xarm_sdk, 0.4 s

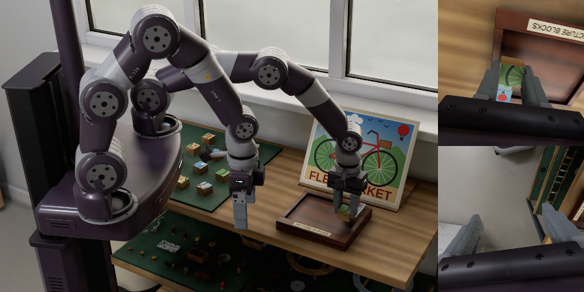R 342 -74 251, 0 0 -100, 0 100 0, 94. L 564 211 78, -1 0 -100, -93 37 1, 35. Base. Camera 585 -1274 1085, -21 85 -48, 98 21 -6
right.set_servo_cartesian([342.1, -74.4, 250.9, -179.9, -0.1, -180.0])
right.set_gripper_position(850)
left.set_servo_cartesian([563.6, 211.3, 77.8, 179.6, 0.0, -111.5])
left.set_gripper_position(317)
base.move(0.0, 0.0, 0.0)

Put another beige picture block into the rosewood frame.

right.set_servo_cartesian([342.3, -74.2, 250.8, -180.0, 0.0, -180.0])
left.set_servo_cartesian([566.9, 212.1, 52.3, 179.7, 0.0, -111.5])
left.set_gripper_position(246)
